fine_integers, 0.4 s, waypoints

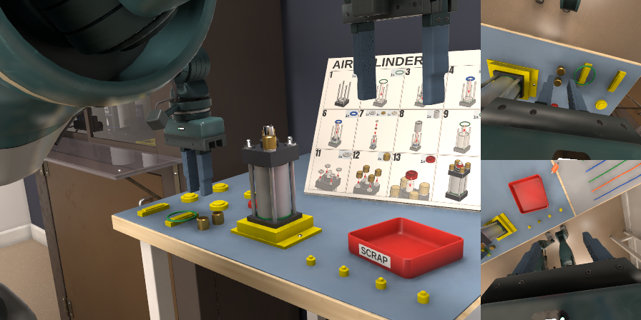R 364 -249 250, 1 -1 -100, -24 -97 0, 82. L 388 146 77, 1 1 -100, -1 100 1, 26. Base. Camera -113 -530 310, 65 73 -22, 73 -68 -8
36387,-24901,25033,31124,-3807,152,8200,38809,14643,7733,-160,31286,134,2630,0,0,0

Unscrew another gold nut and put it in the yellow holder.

36386,-24886,25016,31124,-3805,155,8200,39260,14105,17917,3606,31167,62,2630,-5,-2,0
